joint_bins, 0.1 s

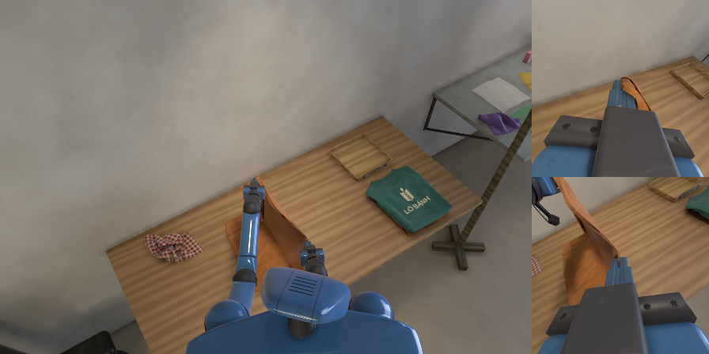R joints -25 5 140 -20 -87 12, 528 -90 1095, 87 3 -50, 4 -100 0, 3. L joints -7 48 59 -2 -35 3, 895 119 1093, 94 -9 -32, -10 -100 0, 2. Torso joints 661. Base. Camera -459 83 2741, 64 -1 -77, -5 -100 -3

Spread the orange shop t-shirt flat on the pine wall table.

128 128 128 128 128 128 1 128 128 128 128 129 128 0 127 128 128 128
